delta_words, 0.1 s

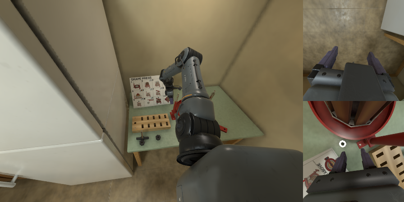R 189 678 649, 24 94 -23, -18 -18 -97, 45. L -202 759 -225, 0 100 0, 8 0 100, 94. Base. Head -85 46. Camera 1531, 0 72 69, 100 0 0

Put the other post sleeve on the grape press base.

R right 13 down 4 away 7 tipaway 2 cw 8 tipright 4 L right 0 B500500500 E501500
